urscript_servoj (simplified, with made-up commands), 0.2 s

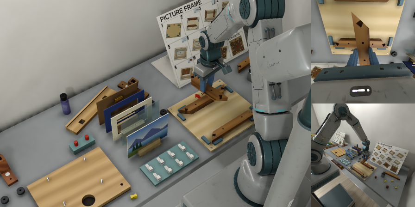R joints 28 36 9 111 -9 34 -20, 504 -167 112, 0 0 -100, -13 99 0, 28. Torso joints 515. Base. Camera -302 643 1224, 55 -40 -73, -58 -81 0
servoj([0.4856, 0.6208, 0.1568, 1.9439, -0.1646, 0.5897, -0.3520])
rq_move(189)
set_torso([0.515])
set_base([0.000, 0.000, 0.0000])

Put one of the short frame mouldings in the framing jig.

servoj([0.5923, 0.6164, 0.1409, 1.9981, -0.1605, 0.5383, -0.4181])
rq_move(255)
